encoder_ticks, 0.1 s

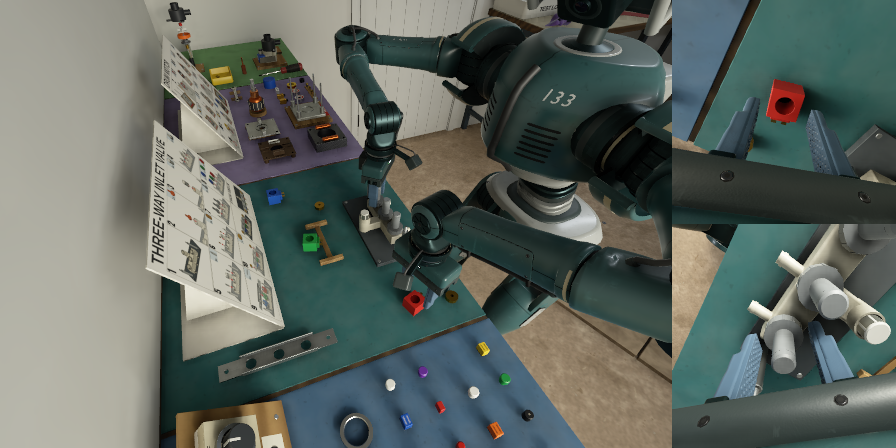R joints 91 44 -100 128 -95 82 128, 335 -137 60, 0 0 -100, 68 73 0, 45. L joints 103 41 -114 119 -89 71 -85, 378 146 54, 0 0 -100, 32 -95 0, 45. Torso joints 397. Base. Camera 636 442 617, -22 -67 -71, -94 34 -3
3084,2550,910,3506,965,2983,3499,45,3220,2514,746,3407,1037,2859,1081,45,397,0,0,2048

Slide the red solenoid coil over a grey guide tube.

3073,2548,902,3504,949,2975,3497,45,3220,2514,746,3407,1037,2859,1081,45,397,0,0,2048
